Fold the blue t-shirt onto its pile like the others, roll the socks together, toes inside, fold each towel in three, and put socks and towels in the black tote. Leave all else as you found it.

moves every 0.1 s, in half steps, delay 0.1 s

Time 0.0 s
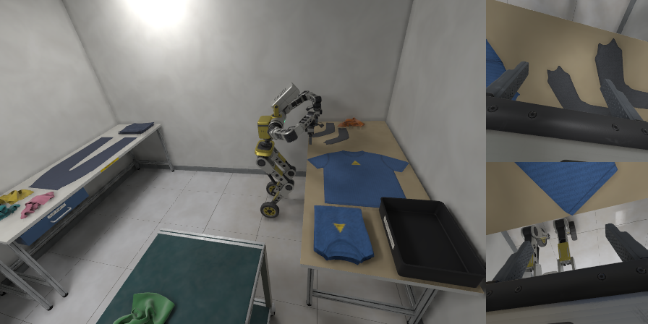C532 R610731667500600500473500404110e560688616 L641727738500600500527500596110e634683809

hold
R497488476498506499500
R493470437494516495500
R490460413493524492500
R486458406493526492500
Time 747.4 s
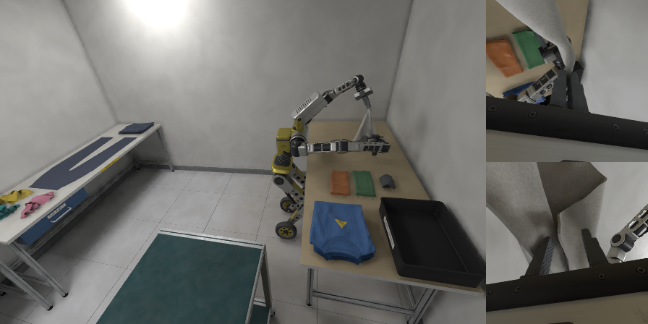C532 R710718635501511599400500501044e638702580 L706665644524580445575449459004e656664719

L498498501
hold
hold
hold
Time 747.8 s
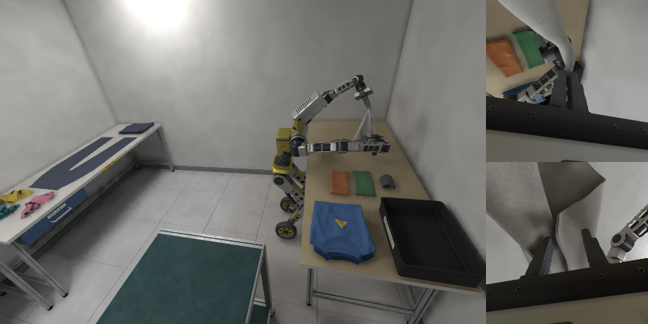C532 R710718635501511599400500501044e638702580 L706665644524580445575449459004e656664719

hold
hold
hold
hold
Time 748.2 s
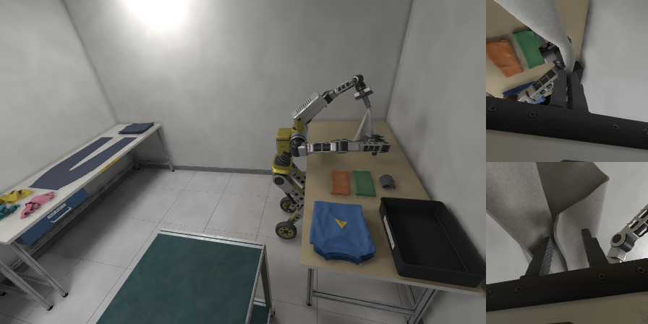C532 R710718635501511599400500501044e638702580 L706665644524580445575449459004e656664719

hold
hold
hold
hold
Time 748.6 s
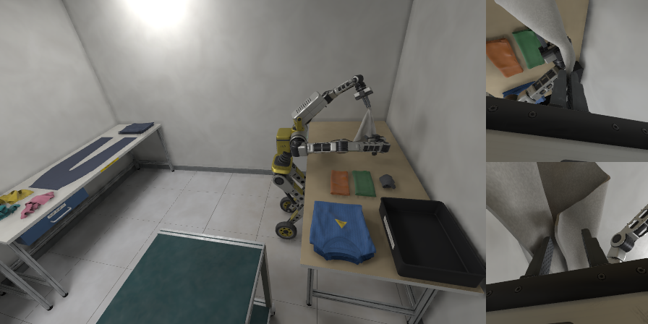C532 R710718635502511599400500501044e638702580 L706665644524580445575449459004e656664719

hold
hold
hold
hold
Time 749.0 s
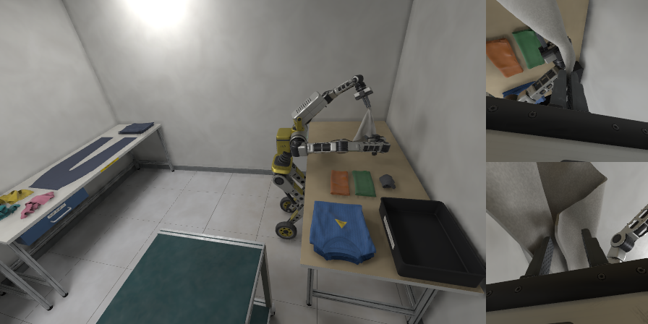C532 R710718635502511599400500502044e638702580 L706665644524580445575449459004e656664719

hold
hold
hold
hold
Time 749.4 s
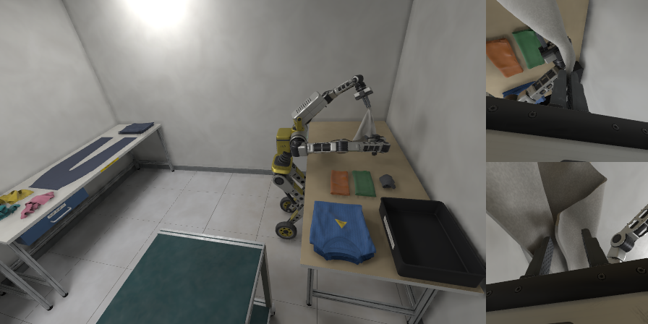C532 R710718635502511599400500502044e638702580 L706665644524580445575449459004e656664719

hold
hold
hold
hold
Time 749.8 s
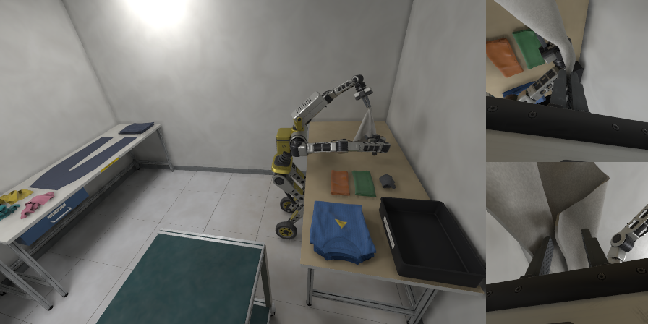C532 R710718635502511599400500501044e638702580 L706665644524580445575449459004e656664719

hold
hold
hold
hold
hold
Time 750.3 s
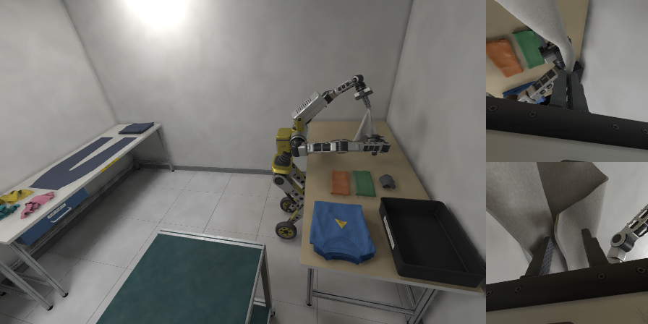C532 R710718635502511599400500501044e638702580 L706665644524580445575449459004e656664719

hold
hold
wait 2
R502502508500500500490
R503502516
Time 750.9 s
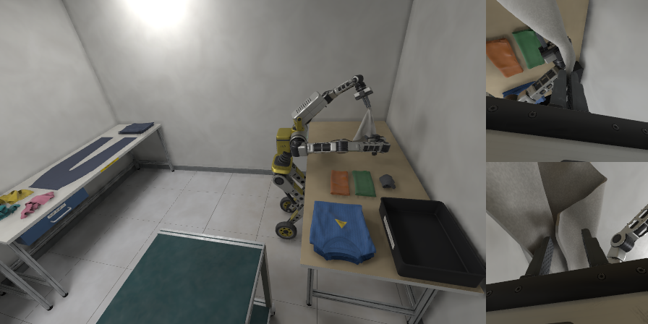C532 R710718635502511599400500501044e638702580 L706665644524580445575449459004e656664719

R505502522
R506502521
R506502519
R503502518
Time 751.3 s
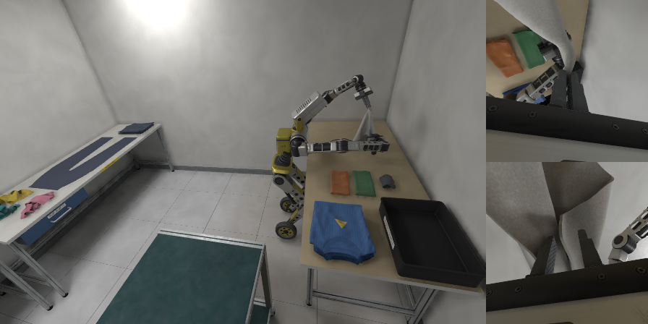C532 R711718639501511599400500501034e639702582 L706665644524580445575449459004e656664719

R504502511
hold
R500500500
hold
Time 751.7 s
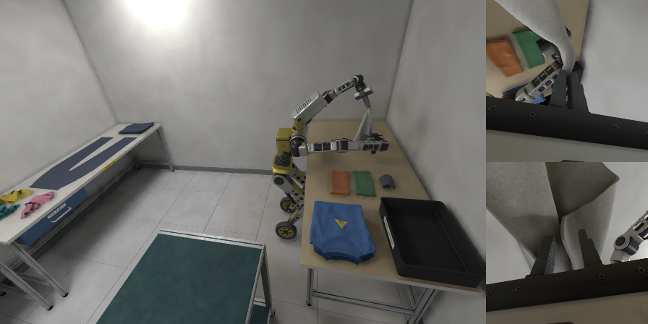C532 R712719642501511599400500501034e640703584 L706665644524580445575449459004e656664719

hold
hold
hold
hold
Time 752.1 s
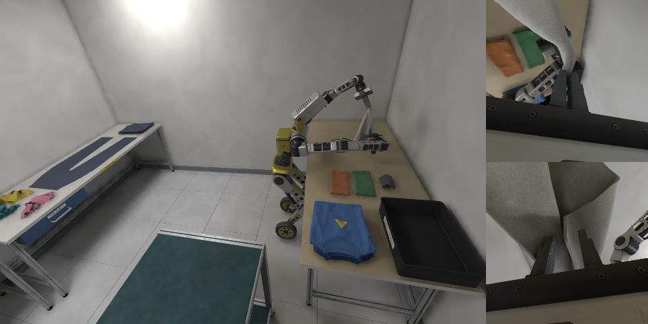C532 R712718642502511599400500501034e640702584 L706665644524580445575449459004e656664719

hold
hold
hold
hold
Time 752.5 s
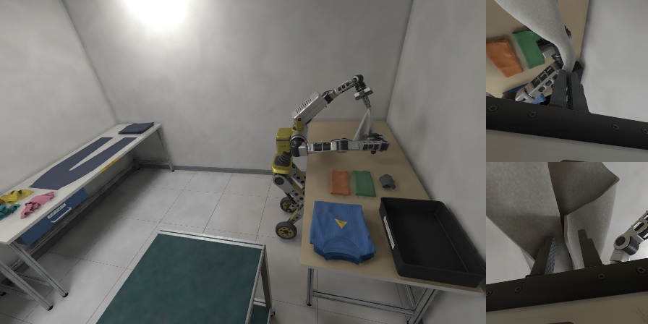C532 R712718642502511599400500501034e640702584 L706665644524580445575449459004e656664719

hold
hold
hold
hold
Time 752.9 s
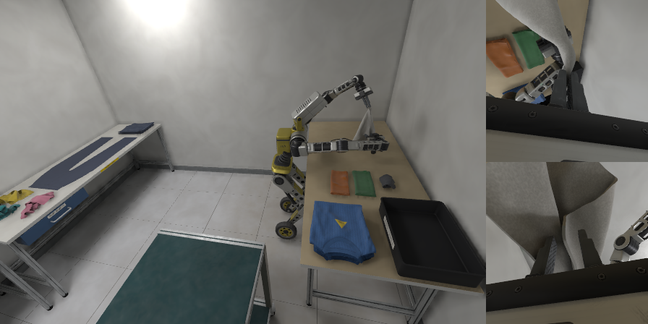C532 R712718642502511599400500502034e640702584 L706665644524580445575449459004e656664719

hold
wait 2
R500498500500500500482
R502498501
R502496501
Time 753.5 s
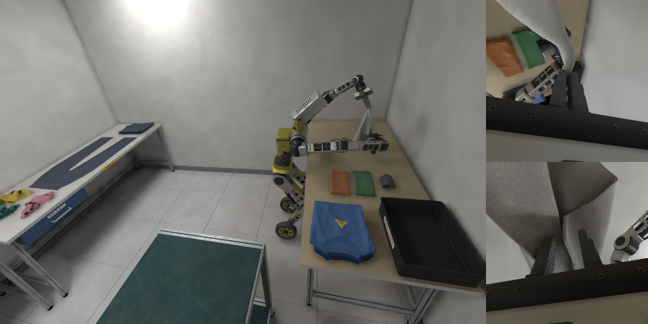C532 R712718642502511599400500502034e640702584 L706665644524580445575449459004e656664719

R502496501
R501496504
R500498508
R501500510
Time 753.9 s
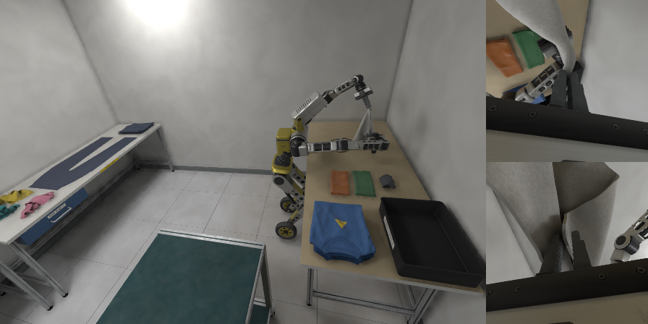C532 R713718642501511599400500501016e640703585 L706665644524580445575449459004e656664719

R501500510
R500498508
R499498509
hold
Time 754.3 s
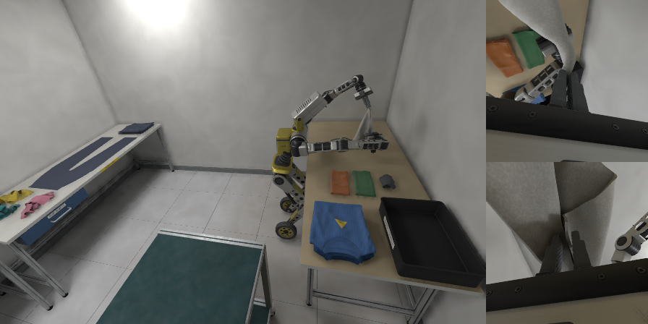C532 R713717644501511599400500501016e640702586 L706665644524580445575449459004e656664719

hold
hold
hold
hold
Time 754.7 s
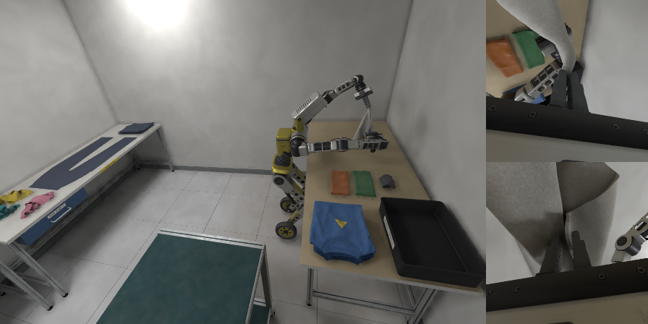C532 R712717645501511599400500501016e640702586 L706665644524580445575449459004e656664719

hold
hold
hold
hold
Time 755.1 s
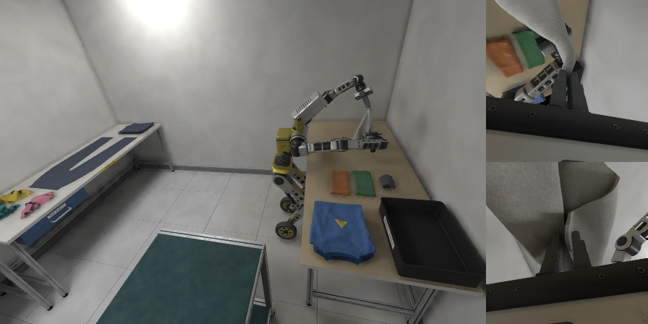C532 R712717645502511599400500501016e640702586 L706665644524580445575449459004e656664719

hold
hold
hold
hold
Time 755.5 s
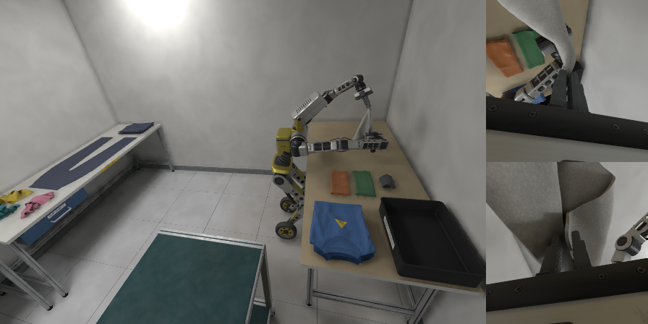C532 R713717645502511599400500502016e640702586 L706665644524580445575449459004e656664719

hold
hold
hold
hold
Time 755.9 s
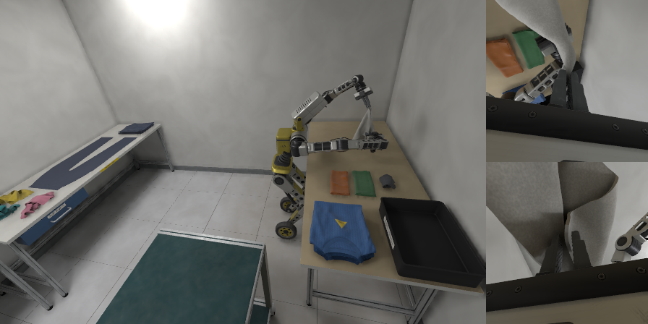C532 R713717645502511599400500502016e640702586 L706665644524580445575449459004e656664719

hold
hold
R501504504
R500506506
hold
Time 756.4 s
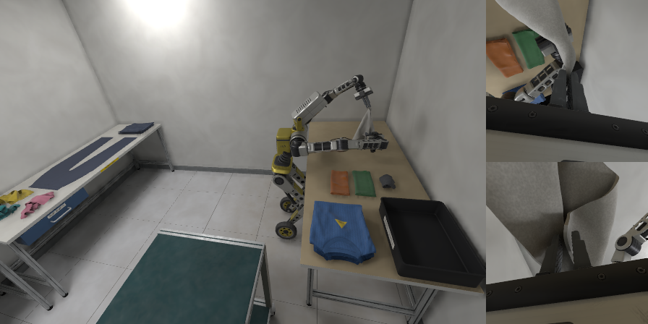C532 R713717645502511599400500502016e640702586 L706665644524580445575449459004e656664719

R501500502
hold
hold
hold
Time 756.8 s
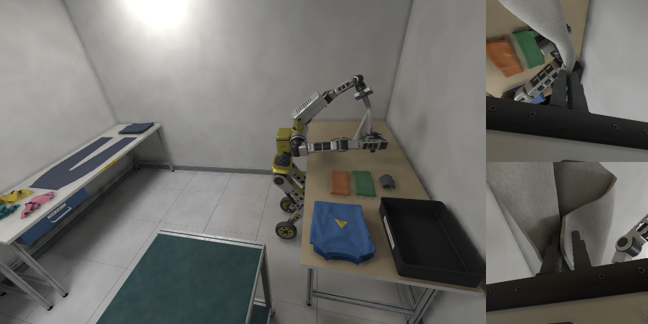C532 R713718646502511599400500502016e640702586 L706665644524580445575449459004e656664719

hold
hold
hold
R500500500500500500484
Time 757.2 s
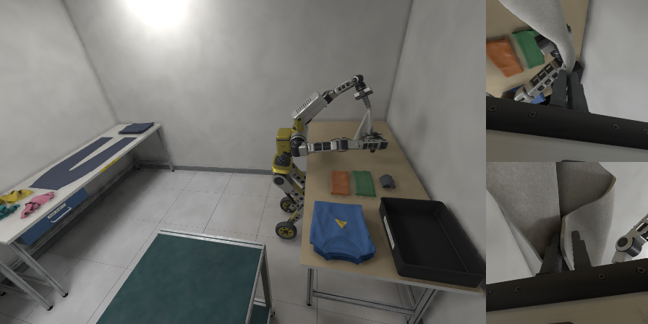C532 R713718646502511599400500502016e640702586 L706665644524580445575449459004e656664719

hold
hold
hold
hold
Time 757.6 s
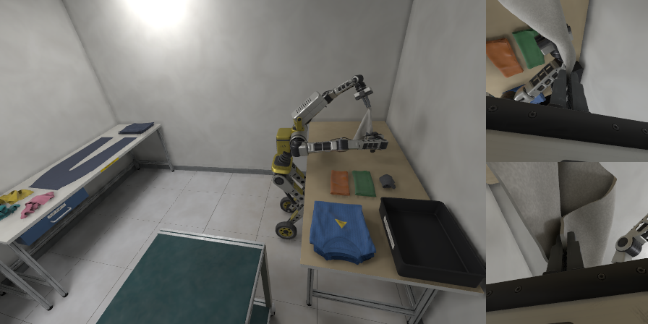C532 R713718646502511599400500502003e640702586 L706665644524580445575449459004e656664719

hold
hold
hold
hold
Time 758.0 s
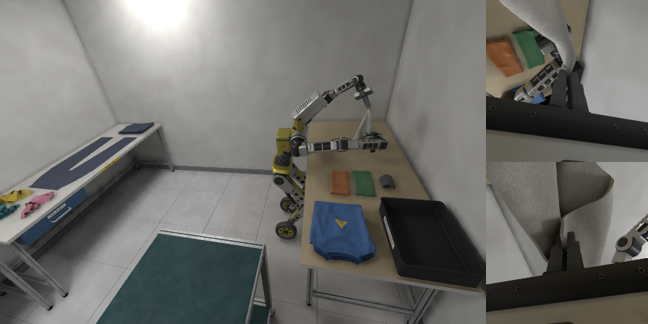C532 R713718646502511599400500502003e640702586 L706665644524580445575449459004e656664719

hold
hold
hold
hold
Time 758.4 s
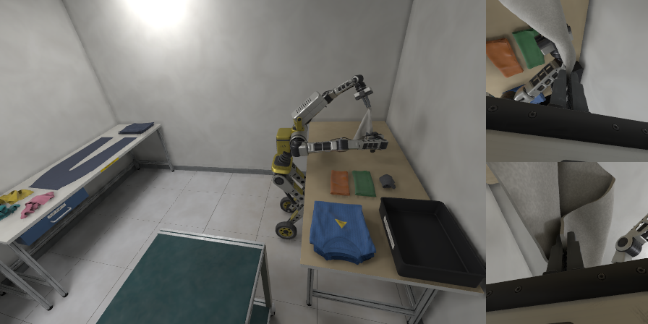C532 R713718646502511599400500502003e640702586 L706665644524580445575449459004e656664719

hold
hold
hold
hold
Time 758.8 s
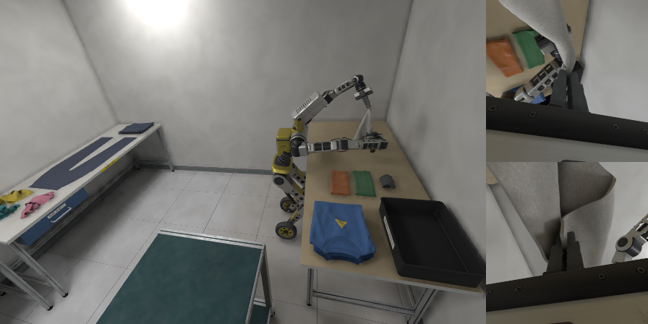C532 R713718646502511599400500502003e640702586 L706665644524580445575449459004e656664719

hold
hold
hold
hold
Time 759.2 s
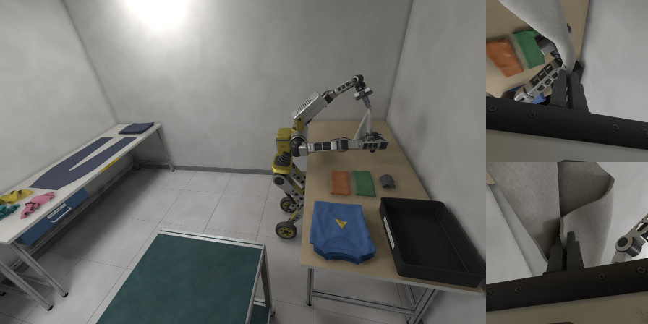C532 R713718646502511599400500502003e640702586 L706665644524580445575449459004e656664719

hold
hold
hold
hold
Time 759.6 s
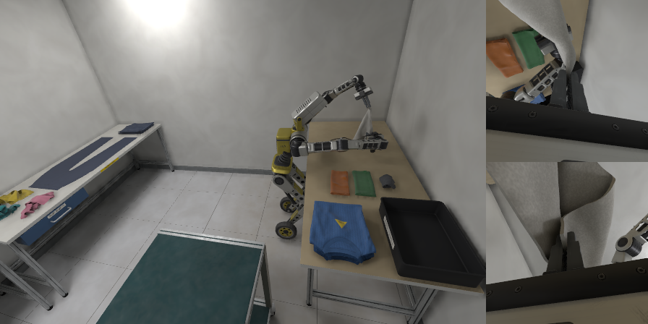C532 R713718646502511599400500502003e640702586 L706665644524580445575449459004e656664719

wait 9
R496502501 L499500502
R490502503498504501500 L497500505
R487500504498506499500 L494500508
R485500505498508499500 L490498509
R483502507496512499500 L487498512
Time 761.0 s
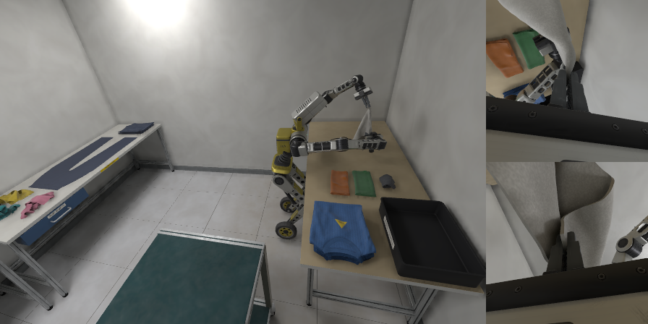C532 R711718646504511599400501504003e638699582 L705665645524580445575449459004e656664720

R480502508496514499500 L486500517501500502500
R478500509493516498500 L483500520
R478500509493518498500 L481500520501500502500
R476500510493520498500 L480498523501500502500
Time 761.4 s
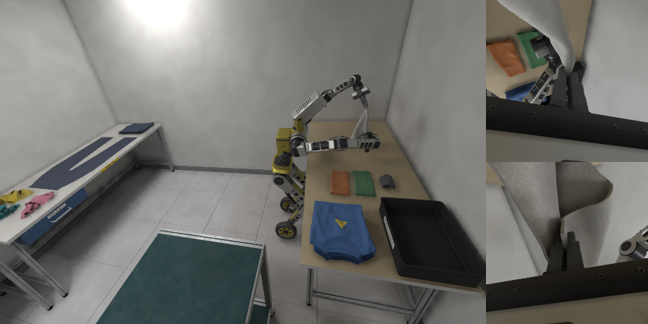C532 R707719648514515598401502514003e633692574 L703665648524580445576449459004e655664725

R474500512493522496500 L479498525501500504500
R474500512493522496500 L477500526
R474500512493522496500 L477500528501500502500
R474500512493524496500 L478500530501498504500
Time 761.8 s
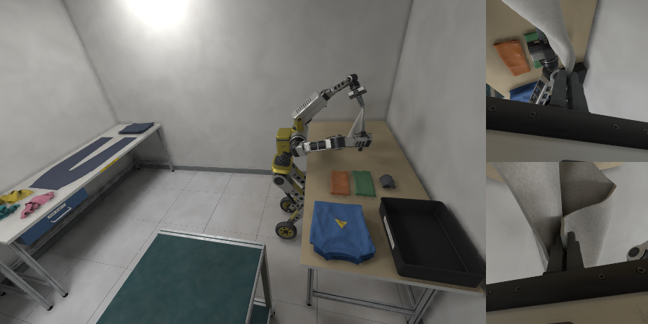C532 R701718651529519594404505529003e625685567 L698665653523581445577451459004e654664731

R473498515493524496500 L476498530
R473498515492524494500 L473498529501498504500
R474500512492524494500 L474500531501498504500
R476500511492524494500 L476500530501498504500
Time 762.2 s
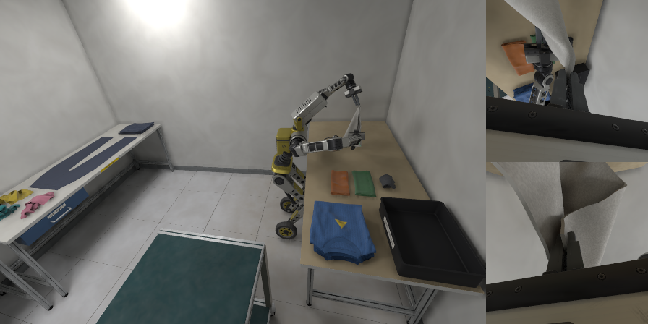C532 R696718654546522586411511545003e619684561 L693665659522581446578452460004e652665738

R476500511493524496500 L475500529501500504500
R476498511492524494500 L475500529502500506500
R478498511492522494500 L477498528502498506500
R480498508494522494500 L479498525501498504500
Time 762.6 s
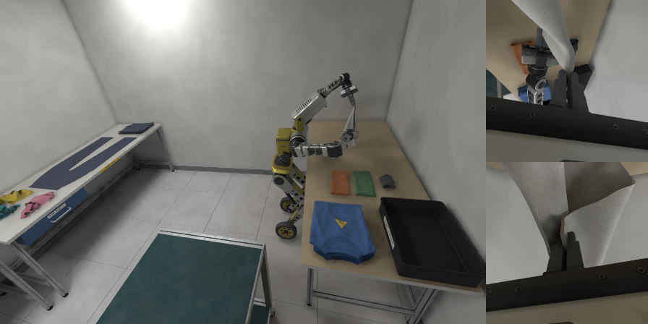C532 R690718656561525575421517558003e618693555 L687665666520582446580455461004e650666744

R480498508494520495500 L479498525501498504500
R481498508494518495500 L480500525501498504500
R481496508494516495500 L484500522502498506500
R482496503494514495500 L487500519502498506500
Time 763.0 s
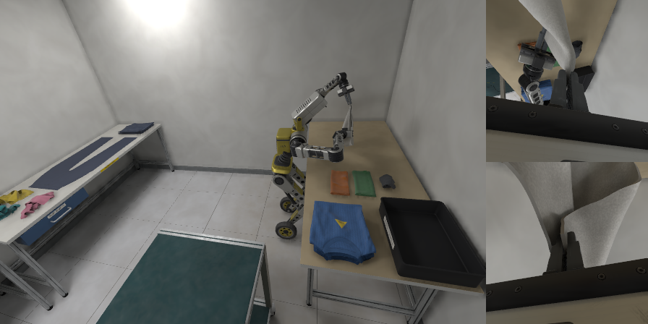C532 R685717658572525565431523568003e620699555 L683665671519583447582457462004e648667749

R485496498493514496500e505484511 L488498516502498506500
R486496494491512497500 L489498512501498504500e490500507
R487494491489508497500 L490498509499498504500e490496507
R487494485489506499500 L494500506500498506500e495498506
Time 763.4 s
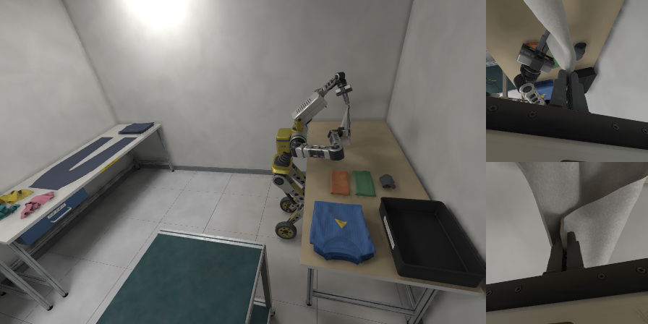C532 R682716658579526556438529573003e621697557 L680665674516584448584460463004e647667751

R488496483488504502500 L497502505502498506500
R490492480488502502500 L499500504501496504500
R488490481486500502500 L499500502501496504500
R487490479485498505500 L497500503502498506500
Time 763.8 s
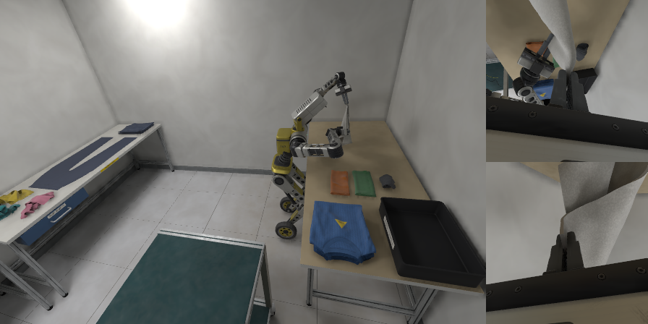C532 R679714655580530552440535572003e618692556 L679665675514584448586463465004e646667751

R487490477485498505500 L499500502502498506500
R489488476485496507500 L499500502501498504500
R486488475483496507500 L499502504501498504500
R486486475481496508500e459458496 L497502505502496506500
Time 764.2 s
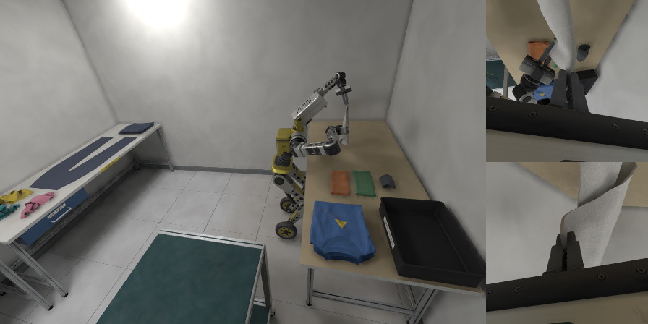C532 R676712650578538549438540567003e612685554 L679666675512585449588467466004e647667751

R486486475482494510500 L497502505502496506500
R488484474483494512500 L497502503501498504500
R487484472481494512500 L499504502501498504500
R486482475481494512500 L499504504501498504500
